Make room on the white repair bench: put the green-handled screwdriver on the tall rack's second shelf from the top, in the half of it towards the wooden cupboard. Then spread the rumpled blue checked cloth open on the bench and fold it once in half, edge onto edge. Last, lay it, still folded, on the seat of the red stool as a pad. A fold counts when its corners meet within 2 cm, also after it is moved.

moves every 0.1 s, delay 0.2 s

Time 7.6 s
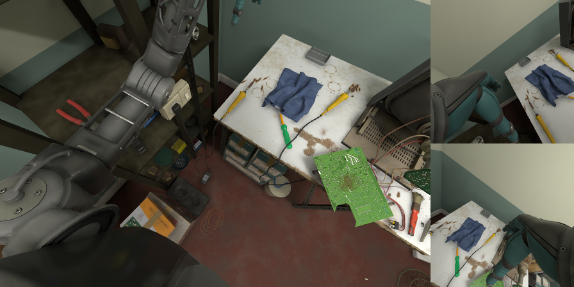C569 R585535305501600500560499580096t515488623i521606624m504606625r487607622e596533210 L521563370499600499440499420096t515512623i521394624m504394625r487393622e456584325 E536569

hold
E510490
E533467
E559441
E573426
E565435
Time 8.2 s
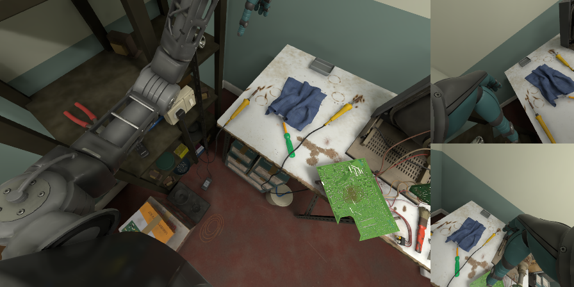C563 R592537294501600500568499573096t515488623i521606624m504606625r487607622e592534199 L534565366499600499432499426096t515512623i521394624m504394625r487393622e465586327 E542563

hold
hold
hold
hold
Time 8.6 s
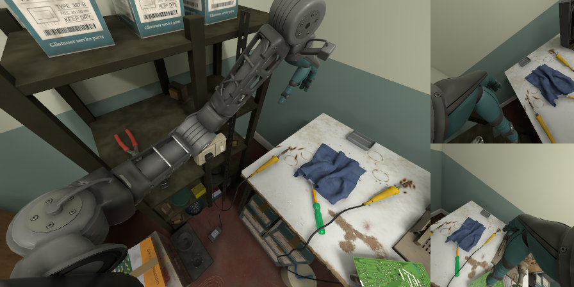C551 R602540269501600500582500557096t515488623i521606624m504606625r487607622e582538176 L562569351499600499418499443096t515512623i521394624m504394625r487393622e486589329 E555550

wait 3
B500498500
B500492500
B500482500
B500470500
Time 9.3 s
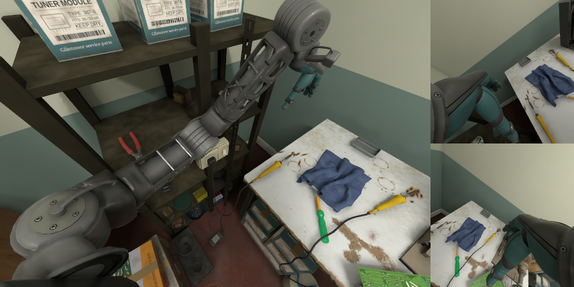C550 R602540268501600500583499556096t515488623i521606624m504606625r487607622e582538175 L563569351499600500418499443096t515512623i521394624m504394625r487393622e487590328 E555550

B500459501
B500451501
B500444501
B500437501
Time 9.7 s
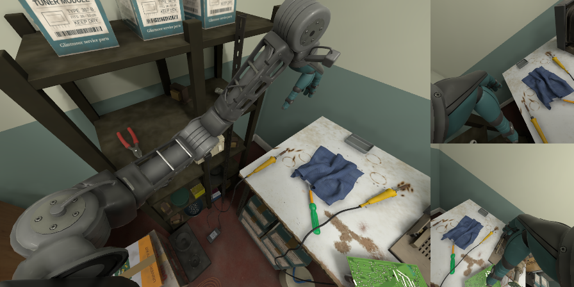C550 R602540268501600500583499556096t515488623i521606624m504606625r487607622e583538173 L563569351499600499418499443096t515512623i521394624m504394625r487393622e488590327 E555550

B499432501
B499429501
B500429501
B500429501
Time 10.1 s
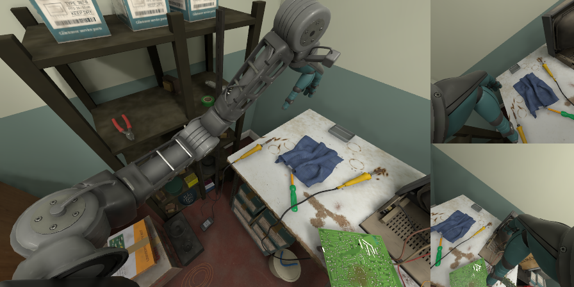C550 R603540268501600500583499556096t515488623i521606624m504606625r487607622e584538172 L563569351499600499418499443096t515512623i521394624m504394625r487393622e489590326 E555550

B499431501
B499434501
B500440501
B500447501
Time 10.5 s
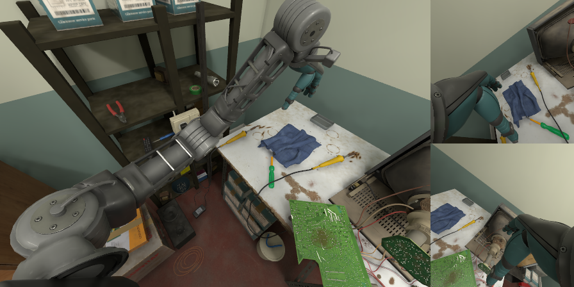C550 R603540268501600500583499556096t515488623i521606624m504606625r487607622e584538173 L563569351499600499418499443096t515512623i521394624m504394625r487393622e489589326 E555550

B500455500
B499464500
B499475500
B500485501
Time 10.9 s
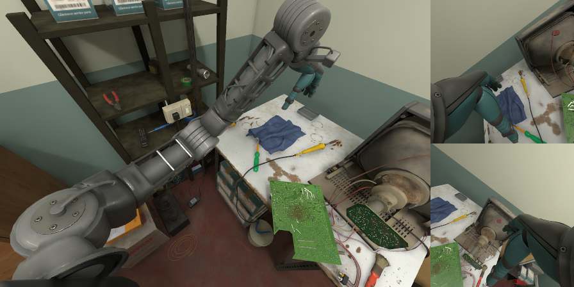C550 R603540268501600500583499556096t515488623i521606624m504606625r487607622e582538174 L563569351499600499418499443096t515512623i521394624m504394625r487393622e488590328 E555550

hold
hold
hold
hold
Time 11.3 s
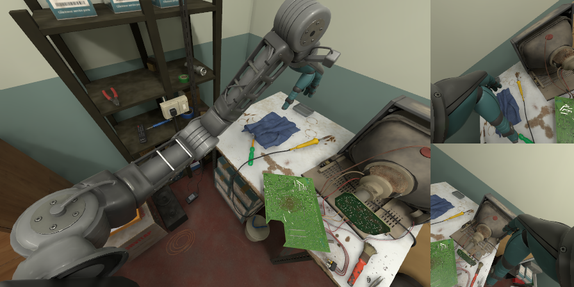C550 R603540268501600500583499556096t515488623i521606624m504606625r487607622e582538175 L563569351499600500418499443096t515512623i521394624m504394625r487393622e487590329 E555550

hold
hold
R500498500 L500497500
R500493500e500492500 L500492500e500492500
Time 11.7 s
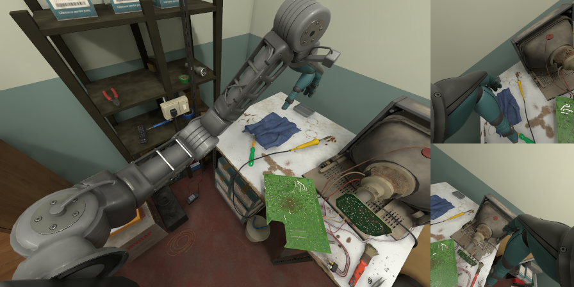C550 R603540268501600500583499556096t515488623i521606624m504606625r487607622e582538175 L563569351499600499418499443096t515512623i521394624m504394625r487393622e487590329 E555550

R500485500e500485500 L500486500e500485500
R500479500e500479500 L500479500e500480500
R500475500e499477501 L500475500e501476500
R500473500e499476502 L500473500e501474500
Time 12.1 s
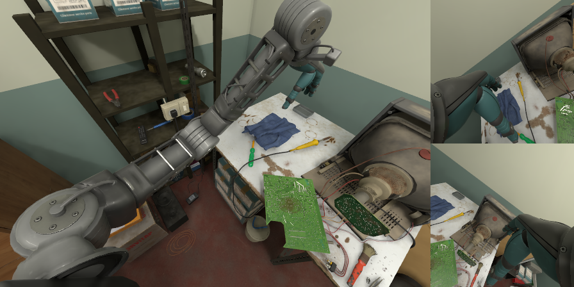C550 R603540268501600500583499556096t515488623i521606624m504606625r487607622e582537175 L563568351499600499418499443096t515512623i521394624m504394625r487393622e487588329 E555550

R500475500e499477501 L500476500e500476500
R500479500e500479500 L500479500e500479500
R500481500e500479500 L500481500e500480500
R500480500e500479500 L500479500e500479500
